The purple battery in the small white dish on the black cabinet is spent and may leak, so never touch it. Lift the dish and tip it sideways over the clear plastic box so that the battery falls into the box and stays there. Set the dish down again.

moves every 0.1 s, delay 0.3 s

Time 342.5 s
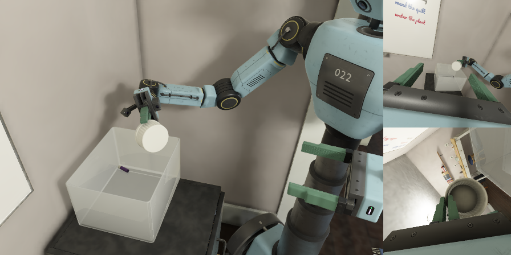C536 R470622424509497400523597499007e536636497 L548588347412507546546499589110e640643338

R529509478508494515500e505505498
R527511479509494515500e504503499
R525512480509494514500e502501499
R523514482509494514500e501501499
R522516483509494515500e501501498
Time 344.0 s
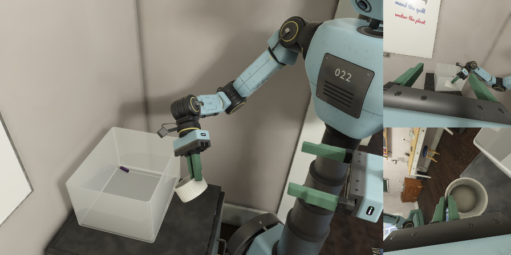C536 R506649393514560422437567540007e540639494 L548588347412507546546499589110e641643338

R504528493509494515500
R502528494509494515500
R502529495509494515500
R501529496509494515500
R500529497509495516500
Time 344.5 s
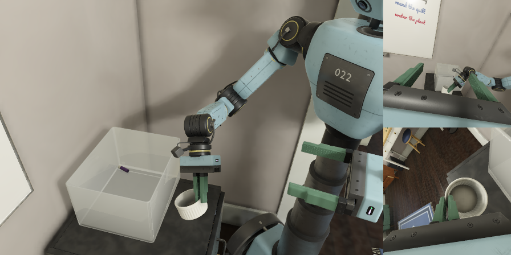C536 R509667388501577436415534541007e540640490 L548588347412507546546499589110e641643338

R500529498509495516500
R500532498509495514500
R499533498507496511500
R499528499504497507500
R500520501502499503500
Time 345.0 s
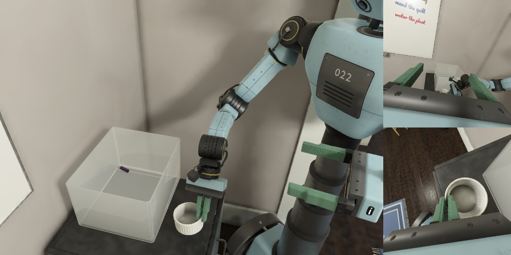C536 R509683387484584448407504535007e541641486 L548588347412507546546499589110e641643338

R500511500
R500505500
R500501500
hold
R500500501500500501500
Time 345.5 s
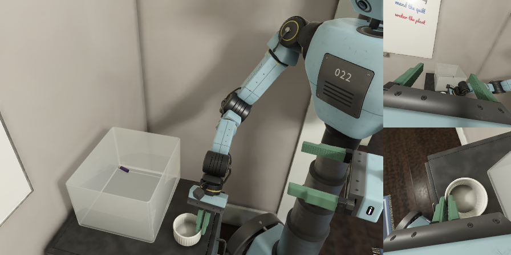C536 R509695386479586453405495532007e544643483 L548588347412507546546499589110e641643338

hold
R500501500501500500515
R500501500501500500500
hold
hold
R500499501500500500510
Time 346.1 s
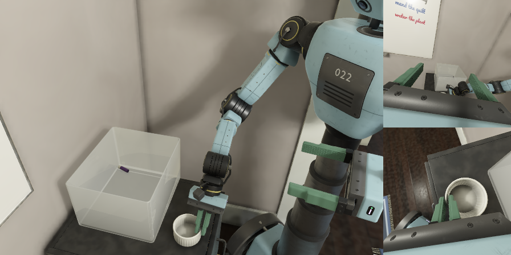C536 R509695386479586453405494532017e544643483 L548588347412507546546499589110e641643338

R501494502
R502487504500500500540
R504476508500500500540e499500510
R505467512500500500540
R506464515500500500540
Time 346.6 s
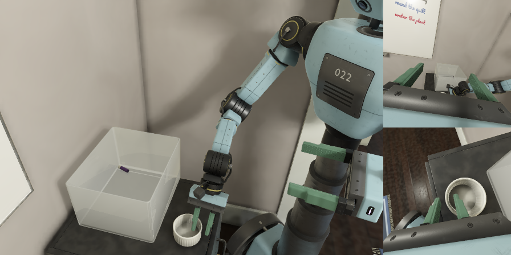C536 R509692387479586453405494532046e543642484 L548588347412507546546499589110e641643338

R507465515500500500535
R506475511
R503484507
R501493503
hold
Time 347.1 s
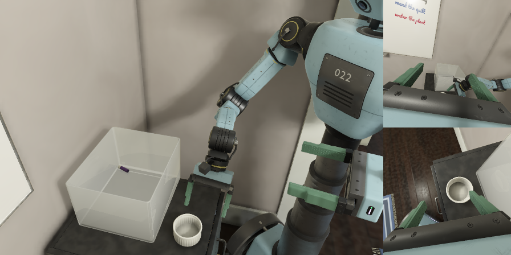C536 R512676394478585453405494532110e542641491 L548588347412506546546499589110e640643338

hold
hold
hold
R500500500
hold
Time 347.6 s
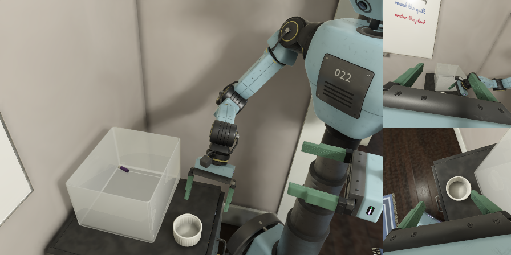C536 R513673395479586453405494532110e541640492 L548588347412507546546499589110e640643338

hold
hold
hold
hold
hold
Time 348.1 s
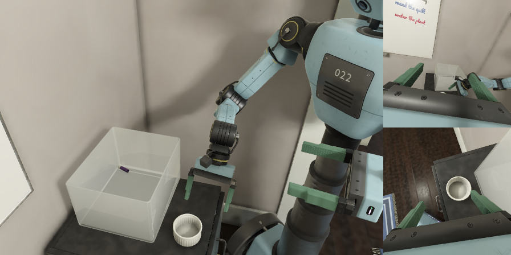C536 R513673395479586453405494532110e541640492 L548588347412507546546499589110e640643338

done
